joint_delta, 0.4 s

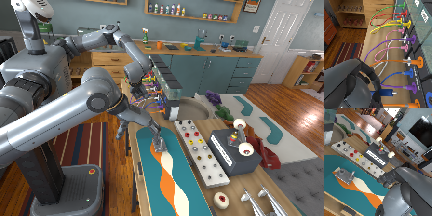R joints -22 85 49 107 -91 82 -172, 445 -420 1174, 0 -1 -100, 100 0 0, 96, tips 17 -13 122, 29 106 123, 6 107 125, -18 107 121. L joints 109 31 -93 83 -86 97 21, 532 -23 1070, 57 -11 -81, 41 -82 40, 0, tips 16 -36 107, 24 -52 108, 6 -45 63, -14 -43 56. Torso joints 665. Base. Camera 394 -825 1570, 24 79 -56, 97 -21 12

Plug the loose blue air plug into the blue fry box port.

R500500501501500501500500t500500500 L462454479403473462452501t503489495i499510494m500500500r500500500 B500500500
